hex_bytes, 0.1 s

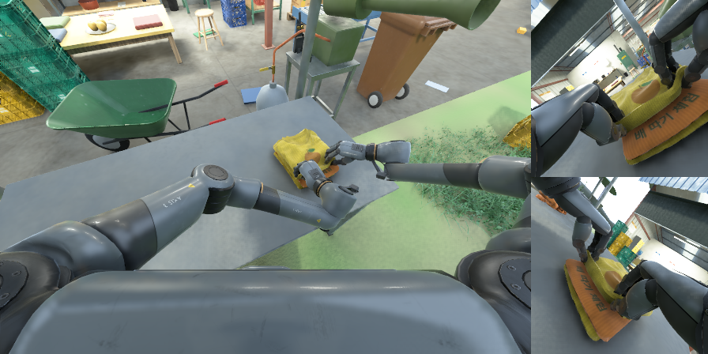R 264 584 440, -42 89 18, -82 -45 34, 2, tips 18 36 124, 24 56 125, 6 55 125, -13 49 121. L 149 582 379, -19 89 41, 37 45 -81, 3, tips 13 -34 123, 24 -52 125, 6 -55 127, -13 -49 122. Base. Head 0 58. Camera 650, 0 85 53, 100 0 0

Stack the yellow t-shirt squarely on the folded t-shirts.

8157E480B800800800FFF8008008008008008008008008008008008007FF82E80F800800800FFF800800800800800800800800800800800800800800800800800
